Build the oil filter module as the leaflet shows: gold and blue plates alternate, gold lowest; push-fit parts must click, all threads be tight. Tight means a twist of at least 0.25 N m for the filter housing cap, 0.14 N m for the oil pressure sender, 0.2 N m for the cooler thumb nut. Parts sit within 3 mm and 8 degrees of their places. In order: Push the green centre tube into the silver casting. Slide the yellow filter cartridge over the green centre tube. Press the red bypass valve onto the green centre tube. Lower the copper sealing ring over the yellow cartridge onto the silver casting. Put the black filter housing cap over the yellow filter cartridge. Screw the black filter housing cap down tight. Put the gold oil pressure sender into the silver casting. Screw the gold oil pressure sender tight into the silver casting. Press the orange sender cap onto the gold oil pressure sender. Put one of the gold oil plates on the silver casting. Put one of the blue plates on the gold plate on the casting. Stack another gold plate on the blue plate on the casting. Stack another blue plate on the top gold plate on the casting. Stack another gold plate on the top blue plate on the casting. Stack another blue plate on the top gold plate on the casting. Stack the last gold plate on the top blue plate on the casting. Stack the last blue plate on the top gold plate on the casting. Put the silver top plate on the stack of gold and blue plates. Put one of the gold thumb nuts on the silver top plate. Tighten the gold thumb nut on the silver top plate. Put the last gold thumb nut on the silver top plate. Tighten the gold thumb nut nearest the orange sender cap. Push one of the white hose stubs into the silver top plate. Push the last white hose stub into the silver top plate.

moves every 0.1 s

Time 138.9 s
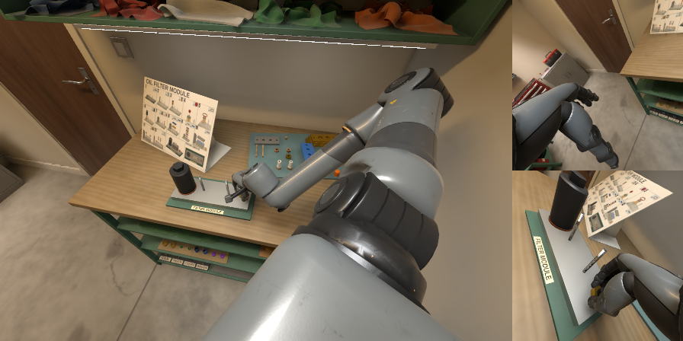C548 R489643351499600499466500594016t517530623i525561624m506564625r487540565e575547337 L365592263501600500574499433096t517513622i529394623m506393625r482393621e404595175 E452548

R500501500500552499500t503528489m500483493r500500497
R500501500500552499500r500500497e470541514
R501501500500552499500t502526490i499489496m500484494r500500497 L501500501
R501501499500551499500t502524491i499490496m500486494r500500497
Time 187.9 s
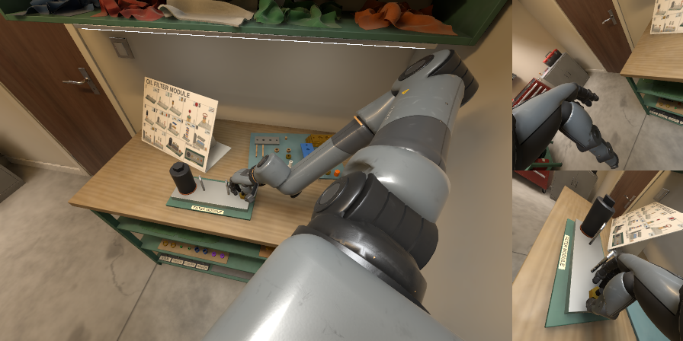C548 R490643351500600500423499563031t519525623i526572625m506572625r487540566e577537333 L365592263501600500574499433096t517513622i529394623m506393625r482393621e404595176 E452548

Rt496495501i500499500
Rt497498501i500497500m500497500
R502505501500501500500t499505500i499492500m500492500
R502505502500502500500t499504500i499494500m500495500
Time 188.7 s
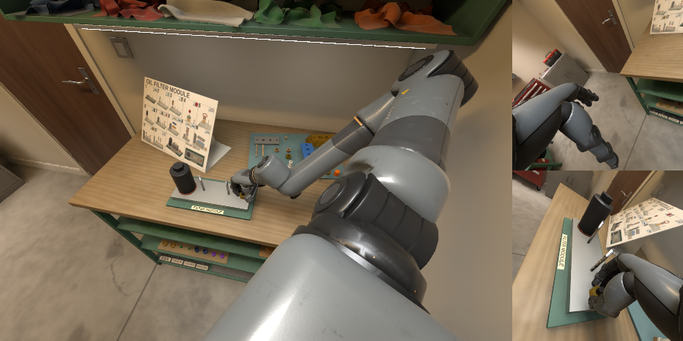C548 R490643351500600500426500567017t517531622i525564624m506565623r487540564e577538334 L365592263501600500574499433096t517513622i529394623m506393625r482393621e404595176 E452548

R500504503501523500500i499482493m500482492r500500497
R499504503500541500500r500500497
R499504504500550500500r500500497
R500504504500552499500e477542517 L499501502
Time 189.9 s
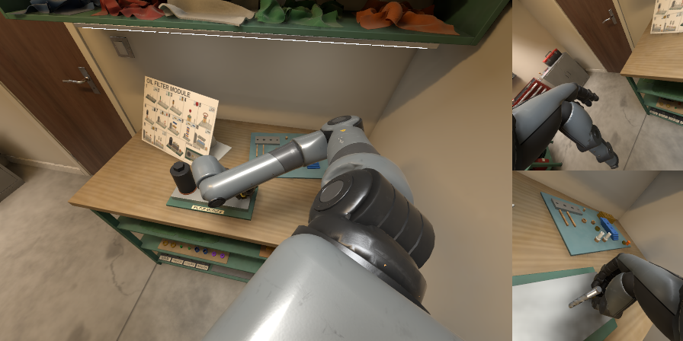C548 R490643353500600501587500550015t509531622i525559623m506567624r486542557e554573343 L366592263501600500574499433096t517513622i529394623m506393625r482393621e405595175 E452548

Rt516535484i499491497
hold
Rt513526490i499494497m500485494
Rt504509498i500498499m500494498
Rt500499500i500501500m500501500
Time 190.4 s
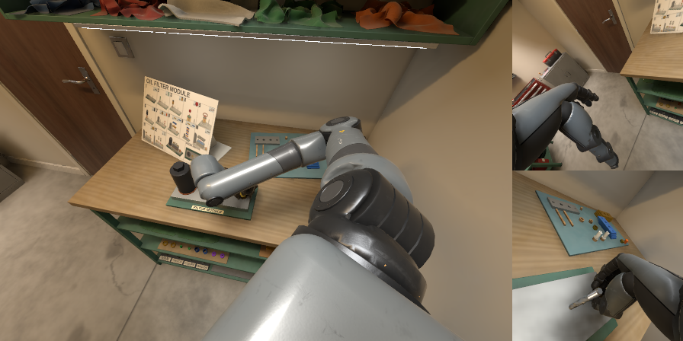C548 R489643353500600501588500548016t509530622i525559623m506567624r486543556e554573343 L365592263501600500574499433096t517513622i529394623m506393625r482393621e405595176 E452548

Rt500499500
Rt501499500i500502500m500502500
R502503498t501499500i500503500m500503500 L500499499
Rt502494500i501506500m500506500r500499502
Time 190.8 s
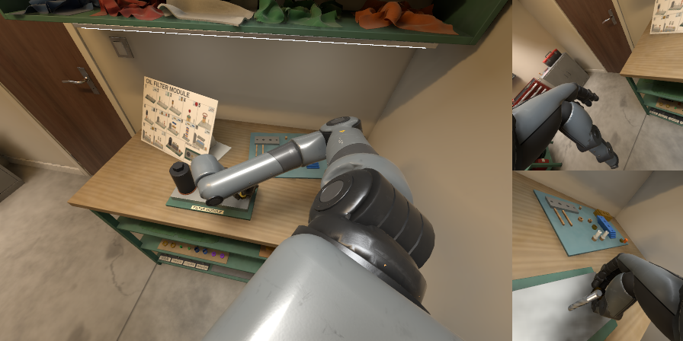C548 R489643353500600501588500547021t509528622i525562623m506569623r486543556e554573343 L365592263501600500574499433096t517513622i529394623m506393625r482393621e404595176 E452548

Rt505491501i501511501m500508501r500499505
Rt507490502i501510502m500507501r500499505
Rt508492502m500506501r500499505
R500502500t507494502i500504501m500505501r500499505
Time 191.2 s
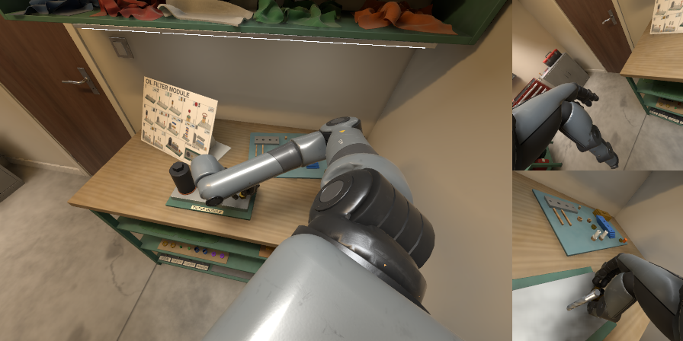C548 R490643353500600501588500547037t515520623i526571624m506577624r487541562e553573344 L365592263501600500574499433096t517513622i529394623m506393625r482393621e404595176 E452548

R500496500t504498501m500500501r500499505
R501488501t500501500i500501500m500496500
R500481501t498503500m500495500e501488503
R500481499t498504500i500498500m500499500e500483505
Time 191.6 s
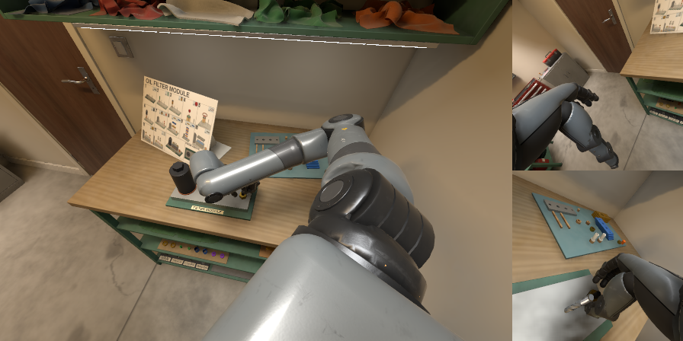C548 R490638352500600500588500547038t518519624i526573625m506575625r487540567e554571344 L365592263501600500574499433096t517513622i529394623m506393625r482393621e404595175 E452548

R500488499t500510498i500495499m500497499r500500498
Rt500502500i500499500m500498500r500499500
Rt500498500i500502500r500500501 L500500501
Rr500500501
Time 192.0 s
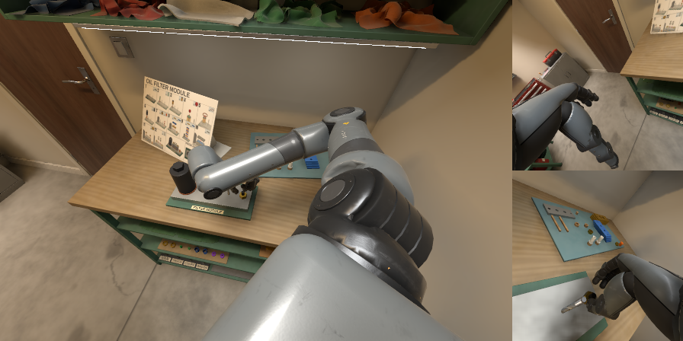C548 R490635352500600500588500547032t517524623i526571624m506573624r487540566e554568345 L365592263501600500574499433096t517513622i529394623m506393625r482393621e404595175 E452548

hold
hold
R504496501500499500500t500494500i500505500m500505500
R510493503
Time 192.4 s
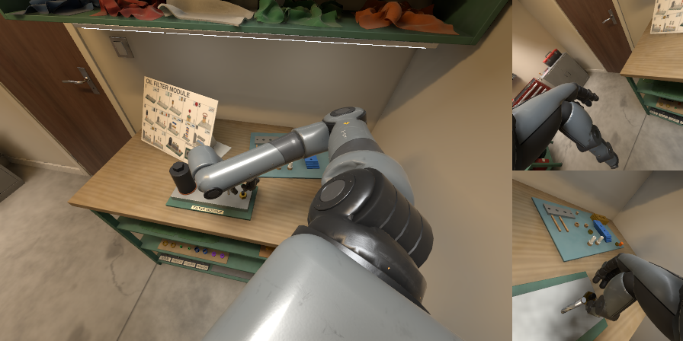C548 R490635353500600500588500547037t517520623i526574624m506574625r487540567e555567345 L365592263501600500574499433096t517513622i529394623m506393625r482393621e404595175 E452548

R522492507500497500500
R534494510500496500500
R544496513500496500500m500501500
R548498514500495500500
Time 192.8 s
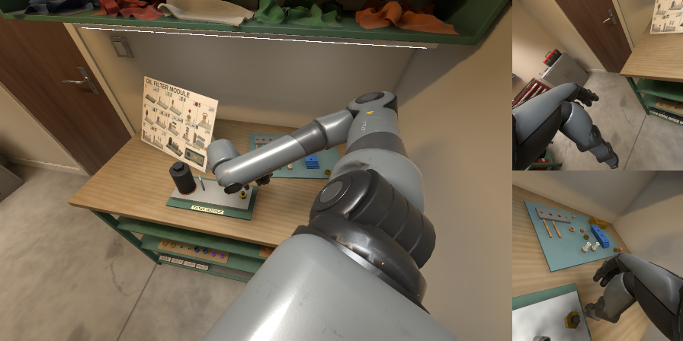C548 R504632357500600500586500552045t517516623i526578624m506577625r487540567e567556341 L365592263501600500574499433096t517513622i529394623m506393625r482393621e404595175 E452548

R549499515500494500500
R549500515500495500500
R549500515500495500500
R549500515500495500500
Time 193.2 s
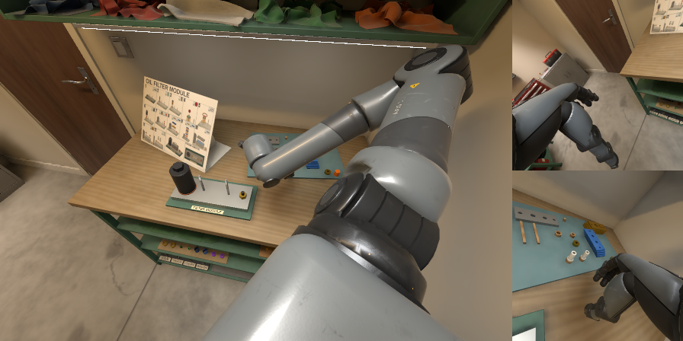C548 R525632363500600501581500559046t517515623i526578624m506578625r487540567e577533332 L365592263501600500574499433096t517513622i529394623m506393625r482393621e404595175 E452548

R549500515500495500500
R550500515500495500500
R550500515500495500500
R549501515500495500500e497476483
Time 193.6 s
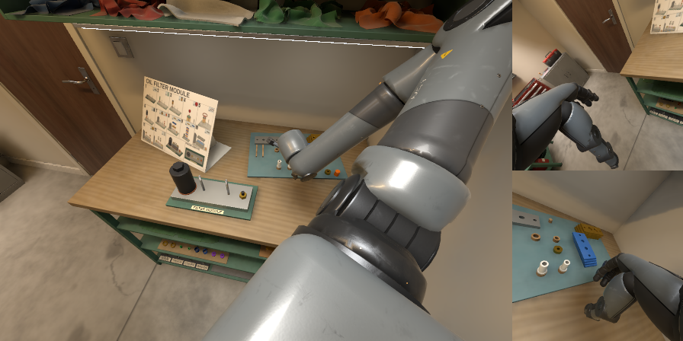C548 R547632370500600500576500565046t517515623i526578624m506578625r487540567e576514323 L365592263501600500574499433096t517513622i529394623m506393625r482393621e404595175 E452548

R549501516500495500500
R549500516500495500500
R550501515500495500500
R548502515500495500500
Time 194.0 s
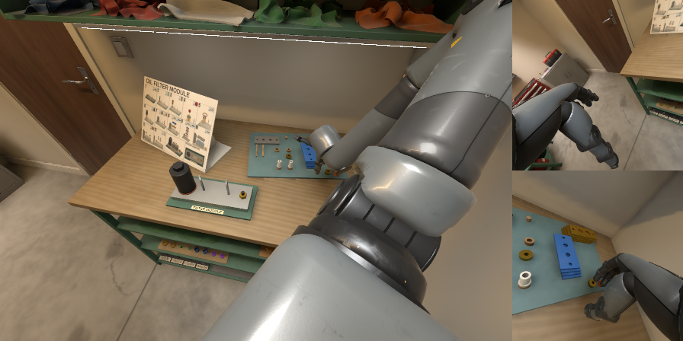C548 R568632377500600500570500571046t517515623i526578624m506578625r487540567e575508318 L365592263501600500574499433096t517513622i529394623m506393625r482393621e404595175 E452548

R545503514501495500500
R538505512501496500500
R528508509500497500500
R518508506500498500500
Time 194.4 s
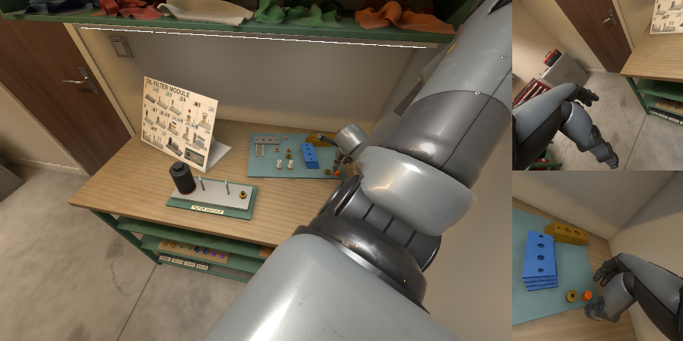C548 R585635382500600500566500575046t517515623i526578624m506578625r487540567e576509318 L365592263501600500574499433096t517513622i529394623m506393625r482393621e404595175 E452548

R508506503
R503503501
R500501500
hold
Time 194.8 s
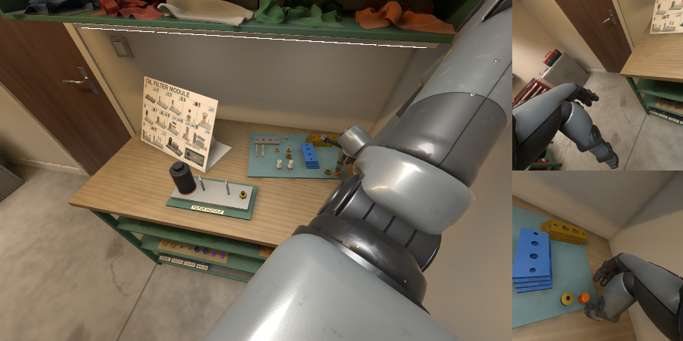C548 R587636383500600500565500576046t517515623i526578624m506578625r487540567e577511319 L365592263501600500574499433096t517513622i529394623m506393625r482393621e404595175 E452548

hold
hold
R499505500t500505500i500495500m500495500
R498510501
R497514501t500505500i500495500m500495500
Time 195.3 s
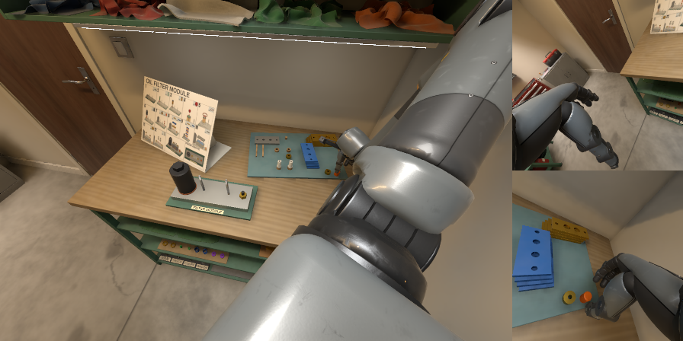C548 R587639383500600500565500576039t517519624i526574624m506574625r487540567e578513320 L365592263501600500574499433096t517513622i529394623m506393625r482393621e404595175 E452548

R498515502t500504500i500496500m500495500
R499516501t500504500i500496500m500495500
R500514500t500504500i500496500m500495500
R500510500t500504500i500496500m500495500
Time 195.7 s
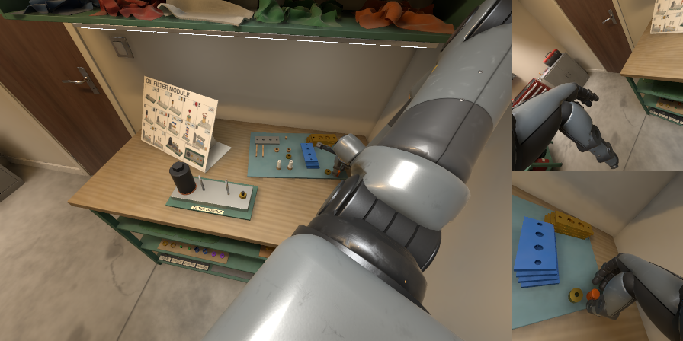C548 R586645383500600500565500576029t517523624i526569624m506568625r487540567e579518323 L365592263501600500574499433096t517513622i529394623m506393625r482393621e404595175 E452548

R500507500t500504500i500496500m500495500
Rt500504500i500496500m500495500
Rt500504500i500496500m500495500
Rt500504500i500496500m500495500
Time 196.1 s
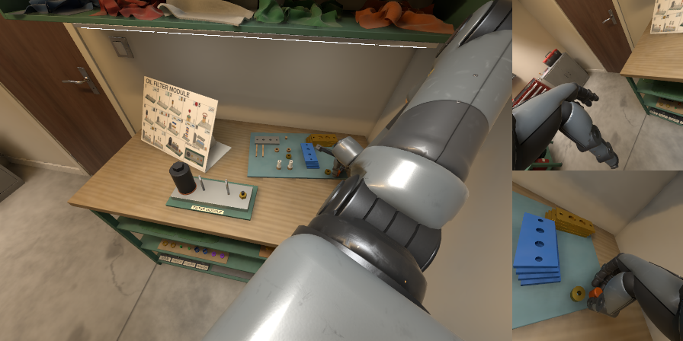C548 R586647383500600500565500576019t517528624i525564624m506562625r487540567e579520324 L365592263501600500574499433096t517513622i529394623m506393625r482393621e404595175 E452548

Rt500504500i500496500m500495500
Rt499500500i500496500m500499500
Ri500496500
R499499499i500495500m500500499
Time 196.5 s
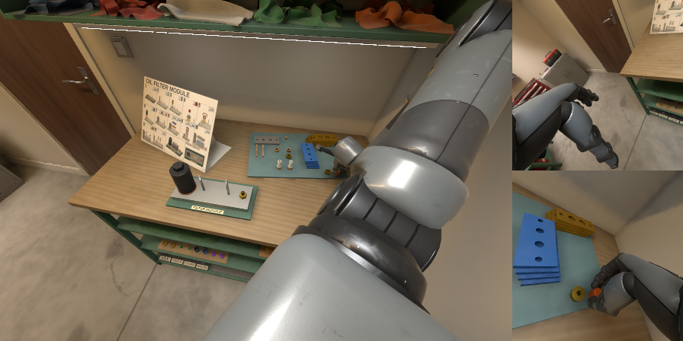C548 R586647383500600500565500576015t517528624i525559625m506561625r487540567e579520324 L365592263501600500574499433096t517513622i529394623m506393625r482393621e404595175 E452548

R499494499500499500500i500495500
R496487499t501507498i500498499m500496498
R485480495t502520494i500494497m500491496r500500498
R473476491500499500500t504529489i499488495m500487494r500500497
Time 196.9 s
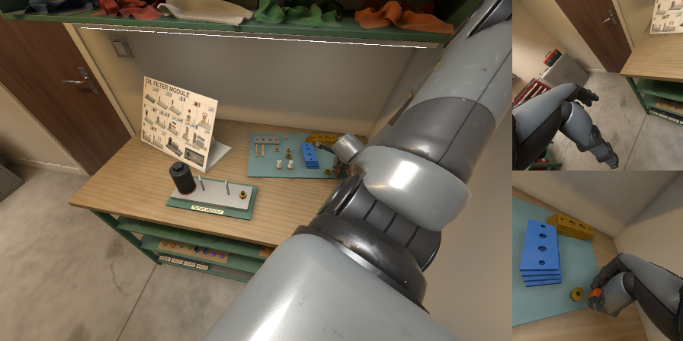C548 R583642382500600500565500576012t517530623i524557624m506559624r487540566e578515321 L365592263501600500574499433096t517513622i529394623m506393625r482393621e404595175 E452548

R461479487t504531488i499486494m500485493r500500497
R453485484500499500500t503529489i499485494r500500497
R450490483t503528489r500500497
R450493483499498500500r500500497
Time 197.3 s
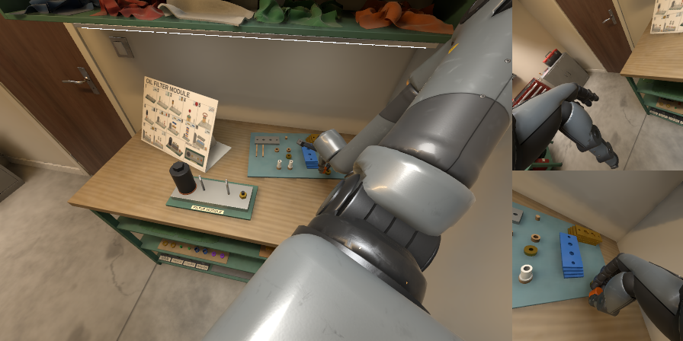C548 R564635376500600501564499577009t516532623i524557624m506560625r487540562e577510319 L365592263501600500574499433096t517513622i529394623m506393625r482393621e404595175 E452548

R449495483i499486494m500484492r500500497
R449494483500499500500t504525490i499487495m500485493r500500497
R449494483500499500500t503519493i499490496m500488494
R451494484500498500500t503522492i499489496m500487494r500501498
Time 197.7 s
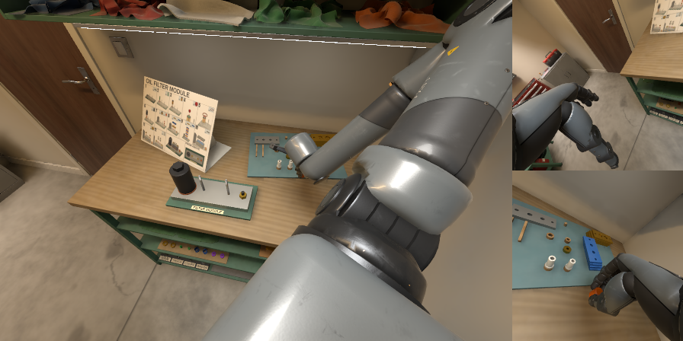C548 R545632369500600500562500578010t516532623i524557624m506560625r487540559e577515322 L365592263501600500574499433096t517513622i529394623m506393625r482393621e404595175 E452548

R461496487t503521492e498516514
R473497492t503523492r500501499e491506512
R479499493t503521492r500501499e488501511
R479498492t503519494i499490496m500488495r500501499e491505510
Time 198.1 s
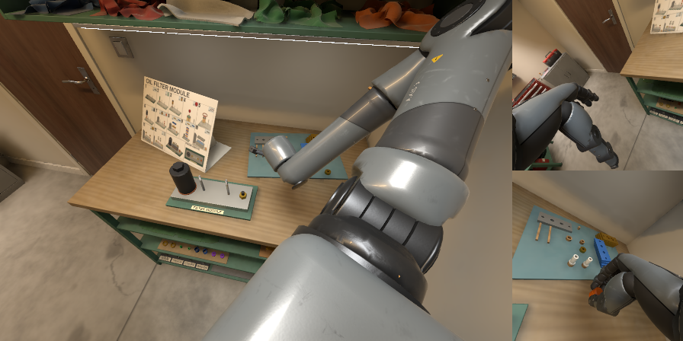C548 R528631364500600500561499579010t517532623i524557624m506560624r487542557e574519327 L365592263501600500574499433096t517513622i529394623m506393625r482393621e404595175 E452548

R475497491500499500500r500501499e501519510
R465496490500498501500e517552511
R458495488e520582512
R453494486500499500500t502523492i499489496m500488494e505593514 Le500501501
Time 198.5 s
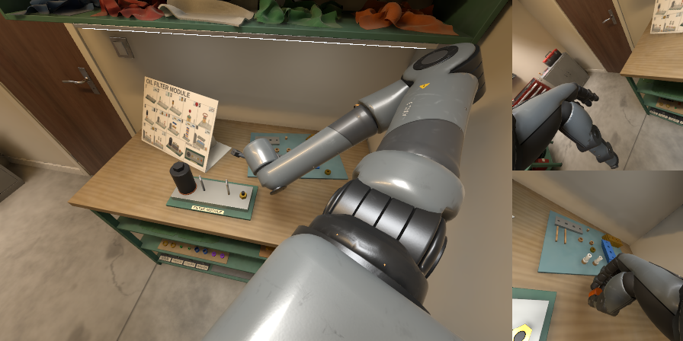C548 R515629360500600500560500580010t517531623i524557624m506559625r486543556e579539332 L365592263501600500574499433096t517513622i529394623m506393625r482393621e404595175 E452548

R449496484500498500500t503526490i499488495m500486493e483587515
R450498484t503529488i499486494m500485492e469569514
R456501485500498500500e466550511
R469505489t503526490i499488495m500486493e472532507
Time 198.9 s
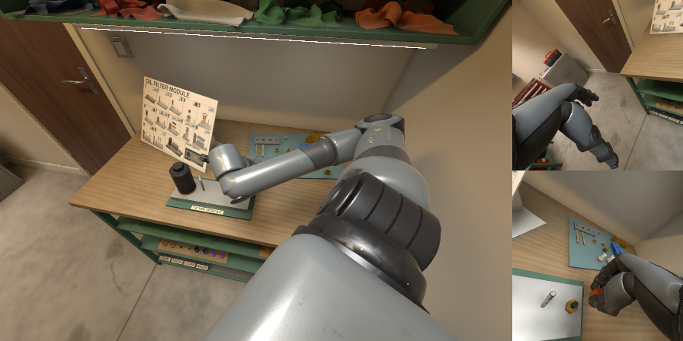C548 R495629353500600500559500581009t516532623i524556624m506559625r486543556e569570338 L365592263501600500574499433096t517513622i529394623m506393625r482393621e405595175 E452548

R483509494t503524491i499489495e482519503
R493508498t503520493i499491496m500489494e492509501
R498504499
R501501500 L501500501
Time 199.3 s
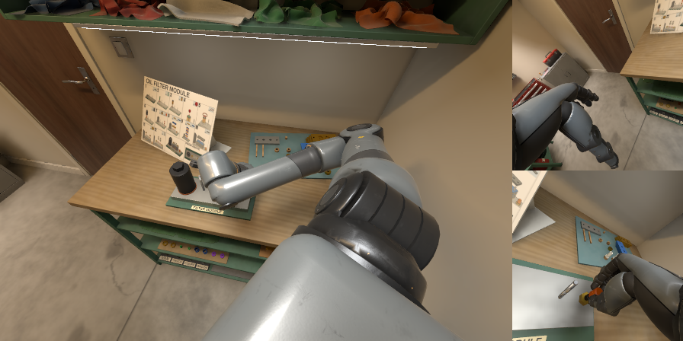C548 R490631351500600500558500581010t517532623i524557624m506559624r486543556e564575338 L365592263501600500574499433096t517513622i529394623m506393625r482393621e404595175 E452548

Rt502520493
L500500500
R499500500 L500500499
hold
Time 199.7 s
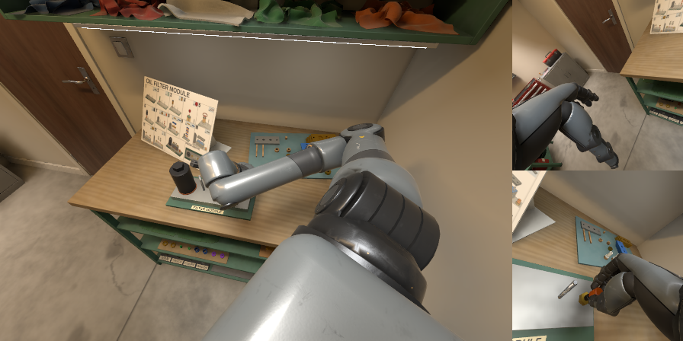C548 R490631351500600500558500581010t517532623i524557624m506559624r486543556e564575338 L365592263501600500574499433096t517513622i529394623m506393625r482393621e404595176 E452548

hold
R499502500
R497504501
R498505501
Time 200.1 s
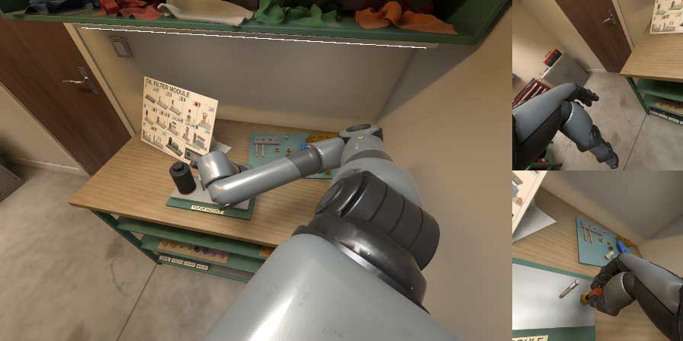C548 R489632352500600500558500581010t517532623i524557624m506559624r486543556e564575339 L365592263501600500574499433096t517513622i529394623m506393625r482393621e404595176 E452548

R499505500
R500506500
R500506500
R501507500
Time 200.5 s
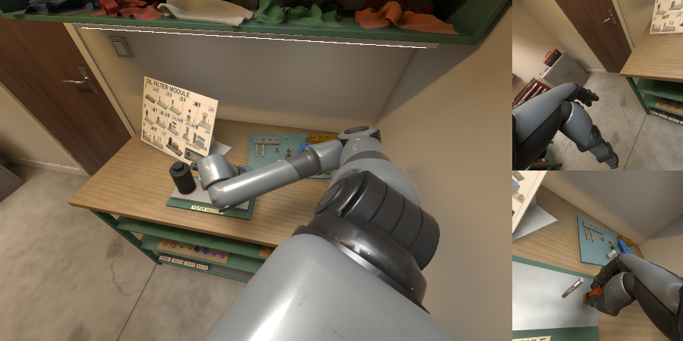C548 R489635352500600500558500581010t517532623i524557624m506559624r486543556e563577338 L365592263501600500574499433096t517513622i529394623m506393625r482393621e404595175 E452548

R501507500
R501509500500500500500t502523492i499490497m500488495
R501510500t503526490i499489496m500486494
R501510500t503529488i499488495m500485493
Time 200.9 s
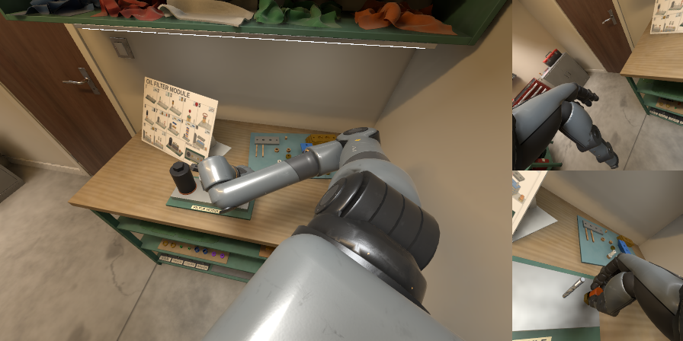C548 R489635353500600501558499581010t517531623i524556624m506559623r486543556e563577339 L365592263501600500574500433096t517513622i529394623m506393625r482393621e404595176 E452548

Rt504530488i499487495m500486494
Ri499488495
hold
hold
R501508500
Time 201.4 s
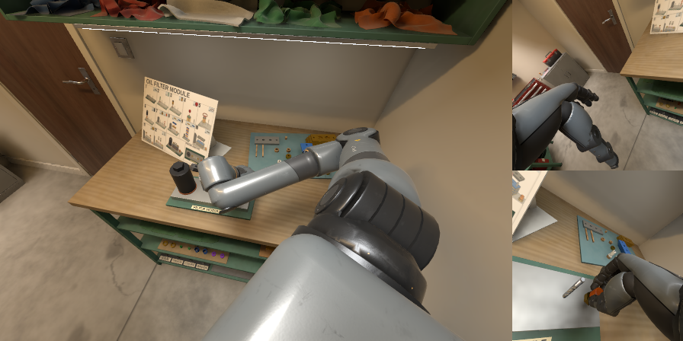C548 R489635353500600501558499581009t516531623i524555624m506559623r486543556e563577339 L365592263501600500574499433096t517513622i529394623m506393625r482393621e404595176 E452548

R501505499
R501501500
R501497500
R501494500
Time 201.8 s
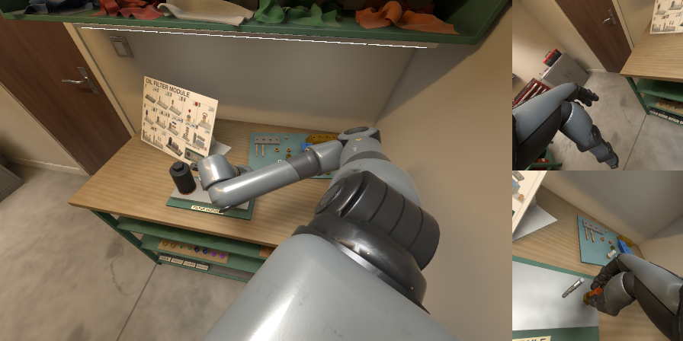C548 R489634352500600500558500581009t516532623i524556624m506559624r486543556e564577338 L365592263501600500574499433096t517513622i529394623m506393625r482393621e404595175 E452548

R501491500t503526490i499488495m500486494
R500491499t503520493i499491496m500489495
R500493499
hold
